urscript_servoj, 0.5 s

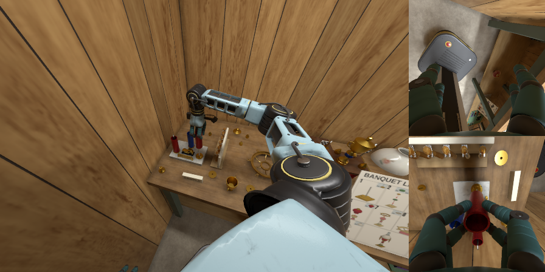R joints 60 60 -58 88 -104 94 82, 503 -367 971, -1 0 -100, -51 86 1, 14, tips 19 -15 130, 19 15 130, -19 14 130, -19 -15 130. L joints -42 12 0 132 -150 81 -40, 239 171 793, 11 -37 -92, 67 -65 35, 112, tips 19 66 131, 19 -66 131, -19 -66 131, -19 66 131. Torso joints 755. Base. Head -42 45. Camera 112 -56 1458, 53 -47 -71, -67 -74 0
servoj([1.0424, 1.0484, -1.0157, 1.5357, -1.8232, 1.6492, 1.4377]) # right
rq_move(223) # right
set_thumb([0.019, -0.015, 0.130]) # right
set_index([0.019, 0.015, 0.130]) # right
set_middle([-0.019, 0.014, 0.130]) # right
set_ring([-0.019, -0.015, 0.130]) # right
servoj([-0.7286, 0.2040, -0.0001, 2.3104, -2.6205, 1.4107, -0.6981]) # left
rq_move(0) # left
set_thumb([0.019, 0.066, 0.131]) # left
set_index([0.019, -0.066, 0.131]) # left
set_middle([-0.019, -0.066, 0.131]) # left
set_ring([-0.019, 0.066, 0.131]) # left
set_torso([0.755])
set_base([0.000, 0.000, 0.0000])
set_head([-0.7314, 0.7838])

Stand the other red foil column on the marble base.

servoj([0.9272, 1.0070, -1.0649, 1.4613, -1.8859, 1.4805, 1.4152]) # right
rq_move(254) # right
set_thumb([0.018, -0.006, 0.126]) # right
set_index([0.019, -0.002, 0.123]) # right
set_middle([-0.018, 0.001, 0.125]) # right
set_ring([-0.018, 0.002, 0.123]) # right
set_base([0.000, 0.000, -0.0001])
